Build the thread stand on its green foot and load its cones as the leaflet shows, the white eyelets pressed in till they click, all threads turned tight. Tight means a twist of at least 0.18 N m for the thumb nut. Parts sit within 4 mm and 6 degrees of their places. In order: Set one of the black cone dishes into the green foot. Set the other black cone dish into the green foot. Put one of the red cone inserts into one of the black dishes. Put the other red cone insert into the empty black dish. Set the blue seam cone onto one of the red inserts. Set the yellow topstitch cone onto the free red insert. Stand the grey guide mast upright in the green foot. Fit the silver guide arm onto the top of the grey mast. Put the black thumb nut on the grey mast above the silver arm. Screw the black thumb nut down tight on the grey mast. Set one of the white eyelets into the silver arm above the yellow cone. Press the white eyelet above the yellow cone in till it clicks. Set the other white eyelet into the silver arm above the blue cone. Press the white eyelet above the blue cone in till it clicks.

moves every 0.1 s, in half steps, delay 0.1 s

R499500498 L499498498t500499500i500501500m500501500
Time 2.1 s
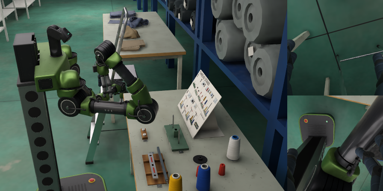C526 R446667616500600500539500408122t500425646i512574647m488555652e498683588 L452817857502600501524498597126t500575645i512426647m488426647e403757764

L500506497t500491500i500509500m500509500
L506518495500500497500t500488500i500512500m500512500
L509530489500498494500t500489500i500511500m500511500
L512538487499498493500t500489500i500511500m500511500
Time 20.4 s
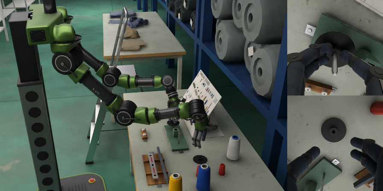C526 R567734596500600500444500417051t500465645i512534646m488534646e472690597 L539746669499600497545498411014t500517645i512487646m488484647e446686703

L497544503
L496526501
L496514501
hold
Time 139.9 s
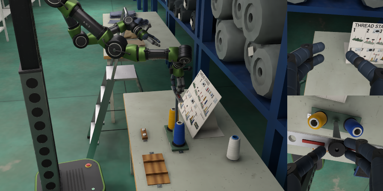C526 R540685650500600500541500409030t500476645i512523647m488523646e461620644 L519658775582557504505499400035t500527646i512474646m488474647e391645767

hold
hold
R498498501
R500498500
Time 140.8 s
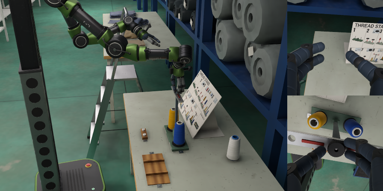C526 R540685650500600500541500409030t500476645i512523647m488523646e462620644 L519657775582557504505499400035t500527646i512474646m488474647e391645767

Rm500496500
R496498501500504500500t500505498i500495498m500497499
R498498501500546500500t500510496i500491497m500493498
R498498501500586500500t500513495i500489496m500490497
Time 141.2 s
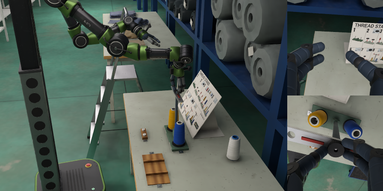C526 R540685650500600500547500412022t500480645i512519647m488520646e463619644 L519658775582557504505499400035t500527646i512474646m488474647e391645767

R498498501500614500500t500511496
R496498501502622499500t500511496
R497496503500624497500
R498496501500626497500t500512496i500489497m500490497
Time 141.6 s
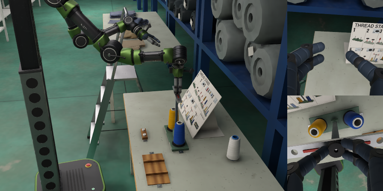C526 R541685649499600499489499401019t500481644i512518646m488518646e453628644 L519657775582557504505500400035t500527646i512474646m488474647e391645767

R498496501500626500500
R498498501500626500500
R498498501499624498500t500511496i500491497m500492497
R498496501500618497500t500510497
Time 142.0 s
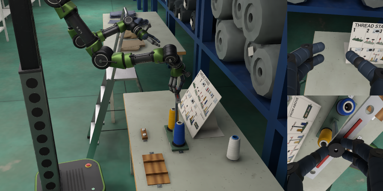C526 R541685649499600500423499436019t500481644i512517646m488518646e442636647 L519657775582557504505499400035t500527646i512474646m488474647e391645767

R498496501500582497500i500492497m500493498
R498496501500542497500t500509497
hold
Ri500493498m500494498
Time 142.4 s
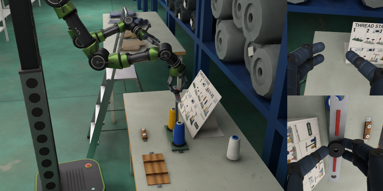C526 R541685649500600500401500485020t500481645i512518646m488518646e438639650 L519657775582557504505499400035t500527646i512474646m488474647e391645767

Rt500508497
hold
hold
hold
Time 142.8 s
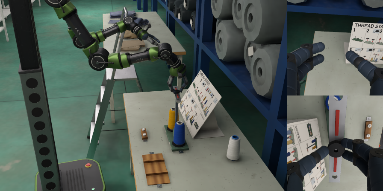C526 R541685649500600500401500486020t500481645i512518647m488518646e437639650 L519657775582557504505499400035t500527646i512474646m488474647e391645767

R496496501
hold
hold
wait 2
R497494500500484500500t500504499i500496499m500497499
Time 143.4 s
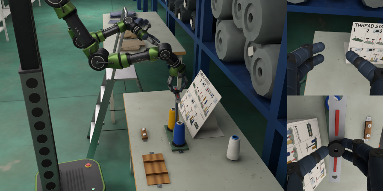C526 R541685649500600500401500486020t500481645i512518647m488518646e437639651 L519657775582557504505499400035t500527646i512474646m488474647e391645767

R496492501500466500500t500501500i500499500m500499500
R496492501500436500500t500499500i500501500m500502500
R497492503500412500500t500497500i500503500m500503500
R498494501500396500500i500503500m500503500
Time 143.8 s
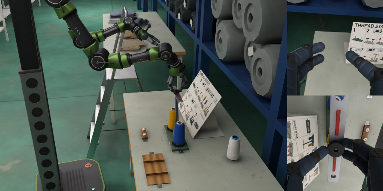C526 R541685650500600500405499468022t500480645i512519647m488519646e438638650 L519657775582557504505499400035t500527646i512474646m488474647e391645767

R498496501500390500500
R497498500502388499500i500503500
R497498503502388499500t500499500m500501500
R496498501502388499500m500501500
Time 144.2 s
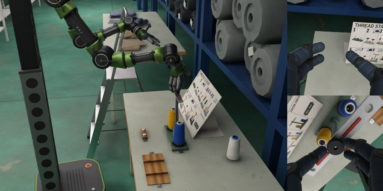C526 R541684650500600499444499417027t500477645i512522647m488522646e445634646 L519657775582557504505499400035t500527646i512474646m488474647e391645767

R496500501500388500500t500498500m500501500
R496500501501388502500
R496500501501396502500
R497498503501428502500
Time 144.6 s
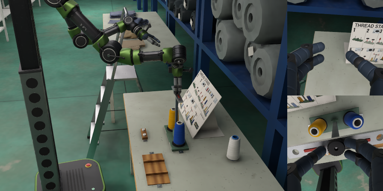C526 R540685650500600499510499400030t500476645i512524647m488523647e456626644 L519657775582557504505499400035t500527646i512474646m488474647e391645767

R496498501500464500500
R496498501500488500500
hold
hold
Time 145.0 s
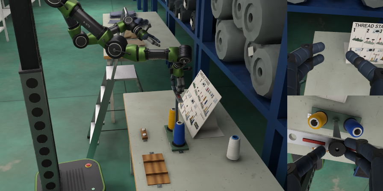C526 R540685650500600500541500409031t500475645i512524647m488523647e461620644 L519658775582557504505499400035t500527646i512474646m488474647e391645767

R497498500500490500500t500503500i500495499m500496500
R497498500500480500500t500504500m500495500
R498498501500484500500t500504500
R498498501500504500500t500501500m500499500
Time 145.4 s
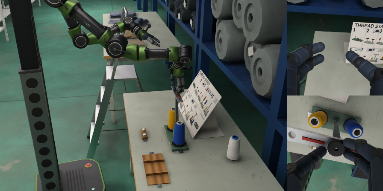C526 R540685650500600500546500411026t500478645i512521646m488520647e462619644 L519657775582557504505499400035t500527646i512474646m488474647e391645767

R498498501499546498500t500509497i500493498m500493498
R497498500499586498500t500516494i500487496m500487496
R496498501500612500500t500519492i500485494m500485494
R496496501500622500500t500516493i500486495m500487495
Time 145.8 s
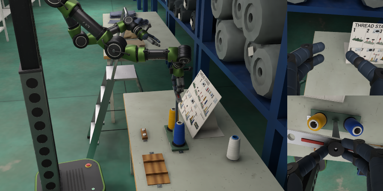C526 R541685650500600499527499404020t500481644i512518646m488518646e459623644 L519658775582557504505499400035t500527646i512474646m488474647e391645767

R498496501502626499500t500515494
R498496501502626499500t500514495m500488496
R498496501502626499500i500487496
R498496501499624498500
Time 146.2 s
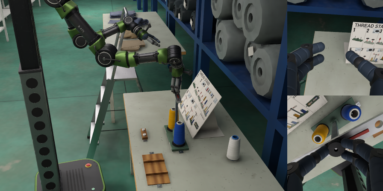C526 R541685649499600499453499412019t500481644i512518646m488517646e447633645 L519657775582557504505500400035t500527646i512474646m488474647e391645767

R498496501499624498500t500513495m500489496
R498496501500618497500i500488496
R498496501500582497500t500512496m500490496
R498496501500542497500i500489496
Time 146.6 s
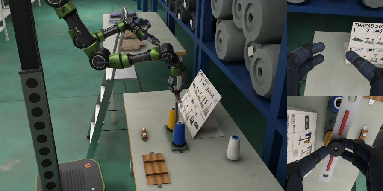C526 R541685649499600500405499468019t500481644i512518646m488517646e438638649 L519657775582557504505499400035t500527646i512474646m488474647e391645767

Rt500511496
Rm500491497
Ri500490497
R496496501500498500500t500508497i500492498m500494498
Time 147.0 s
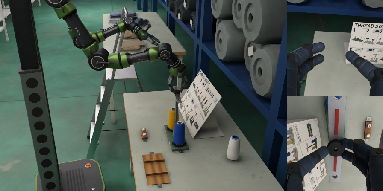C526 R541685649500600500401500486019t500481644i512518646m488517646e437639650 L519657775582557504505499400035t500527646i512474646m488474647e391645767

R497494503500484500500t500503499i500497499m500498499
R497492503500466500500t500499500i500501500m500501500
R497492500500436500500t500498500i500502500m500502500
R496492501500412500500t500497500i500503500m500503500
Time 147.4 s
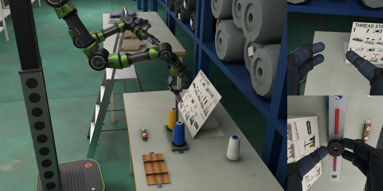C526 R541685650500600500404500473023t500479645i512519646m488518646e438639650 L519657775582557504505499400035t500527646i512474646m488474647e391645767

R497494500500396500500
R497496503500390500500
R498498501502388499500i500502500m500502500
R497498503502388499500t500499501m500502500
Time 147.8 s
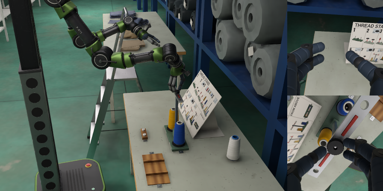C526 R540684650500600499437499422027t500477645i512522646m488521646e443636647 L519657775582557504505499400035t500527646i512474646m488474647e391645767

R496500501503388500500m500502500
R496500501501390502500
R496500501500390500500
R496500501500396500500
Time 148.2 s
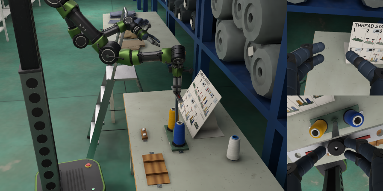C526 R540685650500600500501500400030t500476646i512523646m488523646e453628644 L519657775582557504505499400035t500527646i512474646m488474647e391645767

R496498501500426500500
R496498501501462502500
R496498501
hold
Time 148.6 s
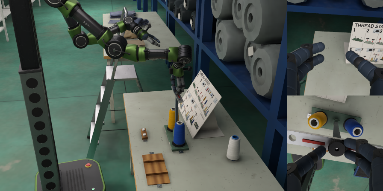C526 R540685650500600500541500409030t500476646i512523646m488523646e461621644 L519658775582557504505499400035t500527646i512474646m488474647e391645767

hold
R497498500499490498500t500504500i500496500m500496500
R497498500499480498500t500505500i500495500
R498498501500484500500t500501500i500499500m500500501
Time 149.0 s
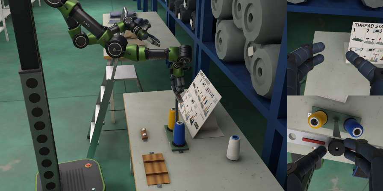C526 R540685650500600500544500410027t500478646i512522647m488521646e462620644 L519657775582557504505499400035t500527646i512474646m488474647e391645767

R498498501500502500500t500506498i500496499m500496499
R498498501500546500500t500512495i500491497m500491497
R497498500500586500500t500515494i500488496m500489496
R497496500500614500500m500489496
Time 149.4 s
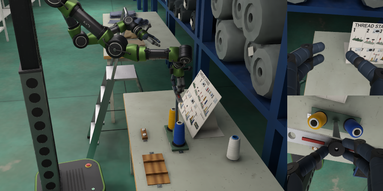C526 R541685650500600500534500406021t500481644i512520646m488519646e462620644 L519658775582557504505499400035t500527646i512474646m488474647e391645767

R496496501500622500500t500514495i500488496m500488496
R497496503502624499500t500516494i500486495m500486495
R498496501500626497500i500485495
R498496501500626497500
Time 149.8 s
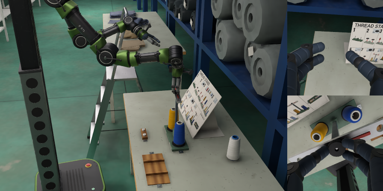C526 R541685649499600500462499408020t500482644i512519646m488519646e450631645 L519657775582557504505500400035t500527646i512474646m488474647e391645767

R498496501499626498500i500486495
R498496501500624500500
R498496501500618497500
R498496501500582497500
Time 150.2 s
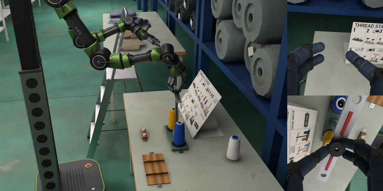C526 R541685649499600500408499460020t500482644i512519646m488519646e440637648 L519657775582557504505499400035t500527646i512474646m488474647e391645767

R498496501500542497500t500515495m500487496
hold
hold
Rt500514495i500488496m500488496
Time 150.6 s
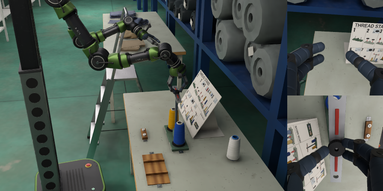C526 R541685649500600500401500486020t500482645i512519646m488519646e437639650 L519657775582557504505499400035t500527646i512474646m488474647e391645767

R496496501500498500500t500510496i500491497m500491497
R497494503500484500500t500504499i500497499m500497499
R497492503500466500500t500499500i500501500m500501500
R496492501500436500500t500498500i500502500m500502500
R496492501500412500500t500497500i500503500m500503500
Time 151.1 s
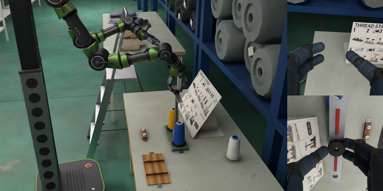C526 R541685650500600500403500478023t500480645i512520646m488520646e438639650 L519657775582557504505499400035t500527646i512474646m488474647e391645767

R497494500500396500500
R498496501500390500500i500501500
R498498501500388500500t500498500m500501500
R497498503502388499500m500501500
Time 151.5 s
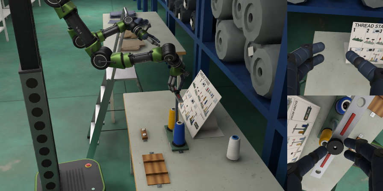C526 R541684650499600499431499428028t500478645i512523646m488522646e443635647 L519657775582557504505499400035t500527646i512474646m488474647e391645767

R496500501503388500500
R496500501503388500500i500501500
R496500501500390500500
R496500501500396500500
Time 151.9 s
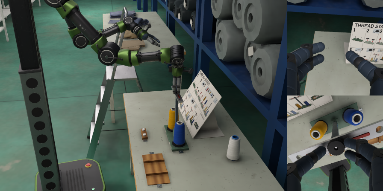C526 R540684650500600500492500400030t500476645i512523646m488523647e453628644 L519657775582557504505499400035t500527646i512474646m488474647e391645767

R496500501500428500500
R497498503501462502500
hold
hold
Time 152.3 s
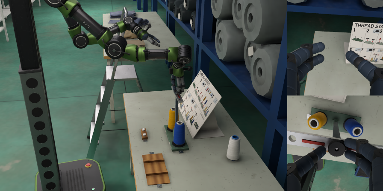C526 R540685650500600500540500408030t500476645i512524646m488523647e461620644 L519658775582557504505499400035t500527646i512474646m488474647e391645767

hold
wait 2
R497498500
R497500500
hold
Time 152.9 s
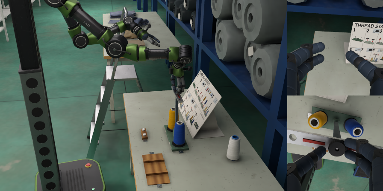C526 R540685650500600500541500409030t500476645i512524646m488523647e462620644 L519657775582557504505499400035t500527646i512474646m488474647e391645767

hold
hold
R497496500499488498500t500503500i500496500m500496500
R496496501499480498500t500504500i500495500m500495500
hold
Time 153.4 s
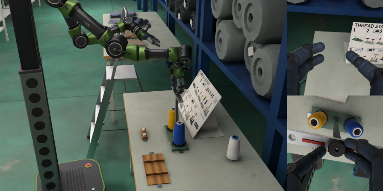C526 R540685650500600500542500409029t500477645i512523646m488523646e462620644 L519657775582557504505499400035t500527646i512474646m488474647e391645767

R496498501500504500500
R498498501500546500500t500509497i500492498m500493498
R498498501500586500500t500517493i500487495m500488495
R497498500500612500500t500517493i500486495m500487495
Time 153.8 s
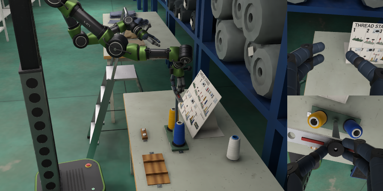C526 R541685650500600499541499409022t500480645i512520647m488518646e461620644 L519658775582557504505499400035t500527646i512474646m488474647e391645767

R497496500502622499500
R498496501502626499500
R498496501502626499500t500515495
R498496501502626499500t500514495
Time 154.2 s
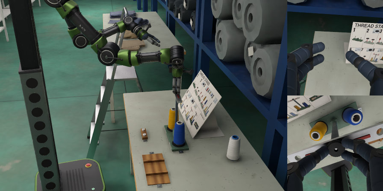C526 R541685649500600499471499404019t500481644i512519646m488517646e450631645 L519657775582557504505500400035t500527646i512474646m488474647e391645767

R498496501499624498500
R498496501499624498500i500487496m500490497
R498496501499618498500i500488496
R498496501500582497500t500513495
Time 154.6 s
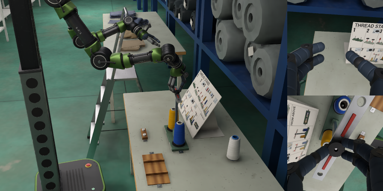C526 R541685649499600500413499451019t500481644i512519646m488517646e440637648 L519657775582557504505499400035t500527646i512474646m488474647e391645767

R498496501500542497500
Rt500512496m500491497
Ri500489496
hold
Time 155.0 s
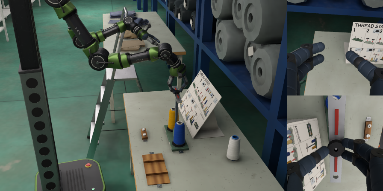C526 R541685649500600500401500486020t500481644i512519646m488517646e437639650 L519657775582557504505499400035t500527646i512474646m488474647e391645767

Rt500511496
Rm500492497
hold
R496494501
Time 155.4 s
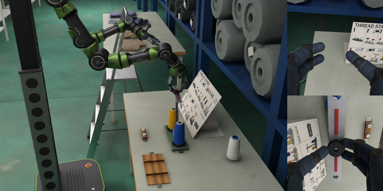C526 R541685649500600500401500486020t500481644i512519646m488517646e437639650 L519657775582557504505499400035t500527646i512474646m488474647e391645767

hold
hold
hold
R497494503500486500500t500509497i500492497m500494498
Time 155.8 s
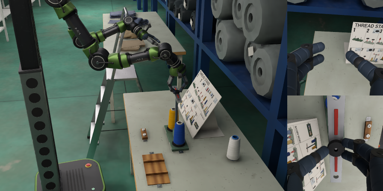C526 R541685649500600500401500486020t500481644i512519646m488517646e437639650 L519657775582557504505499400035t500527646i512474646m488474647e391645767

R497492503500466500500t500503499i500497499m500498499
R496492501500436500500t500499500i500501500m500501500
R496492501500412500500t500498500i500502500m500502500
R497494500500396500500t500497500i500502500m500503500
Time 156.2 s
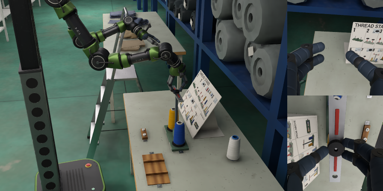C526 R541685650499600500405499468022t500480645i512520646m488518646e438638650 L519657775582557504505499400035t500527646i512474646m488474647e391645767

R497496503502390499500t500498500i500502500
R498498501502388499500m500503500
R497498503502388499500t500499500
R497498500500388500500t500498500m500502500
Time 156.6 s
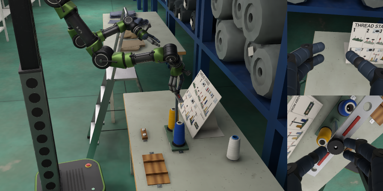C526 R540684650500600499444499417027t500478645i512523647m488521646e445634646 L519657775582557504505499400035t500527646i512474646m488474647e391645767

R496500501500388500500t500498501
R496500501501388502500
R494500502501394502500
R494498502501426502500
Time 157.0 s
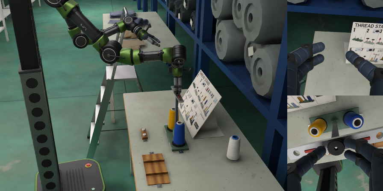C526 R540685650500600499509499400030t500475645i512523647m488523646e456626644 L519657775582557504505499400035t500527646i512474646m488474647e391645767

Rm500501500
R496498501
hold
hold
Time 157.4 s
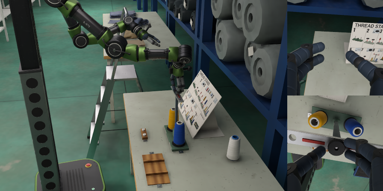C526 R540685650500600500541500409031t500475646i512523647m488523646e461620644 L519657775582557504505499400035t500527646i512474646m488474647e391645767

hold
hold
R500498500
R500500500
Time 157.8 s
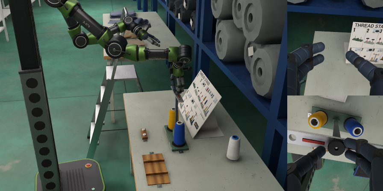C526 R540685650500600500541500409031t500475646i512523647m488524646e461620644 L519657775582557504505499400035t500527646i512474646m488474647e391645767

hold
hold
hold
R496496501500488500500t500505500i500496500m500497500
R496496501500478500500i500495500m500496500
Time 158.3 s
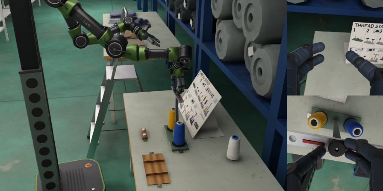C526 R540685650500600500540500409031t500475646i512523647m488524646e462620644 L519657775582557504505499400035t500527646i512474646m488474647e391645767

R497496500500484500500m500496500
R497498500500502500500t500502499i500499500m500499500
R498498501499546498500t500508497i500494498m500495499
R498498501499586498500t500514495i500490497m500491497
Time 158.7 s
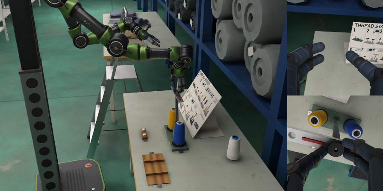C526 R540685650500600500547500412023t500479646i512520647m488520646e463618644 L519658775582557504505499400035t500527646i512474646m488474647e391645767

R497498500500614500500i500490496
R496498501502622499500i500490497m500491497
R497496503502624499500i500489497m500490497
R497496503502626499500i500490497m500491497
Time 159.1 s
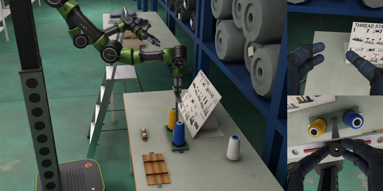C526 R541685649499600499490499401019t500482645i512519646m488519646e453628644 L519657775582557504505500400035t500527646i512474646m488474647e391645767

R498496501502626499500t500510497
R498498501499626498500t500509497i500491497m500493498
R498498501499624498500i500492497
R498496501499618498500t500508497m500494498
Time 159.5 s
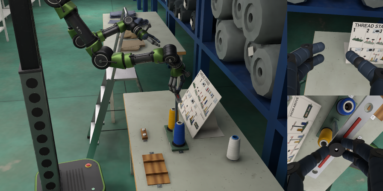C526 R541685649499600500423499436020t500482645i512518646m488519646e442636647 L519657775582557504505499400035t500527646i512474646m488474647e391645767

R500496500500582497500i500493498
R500496500500542497500t500507498
hold
hold
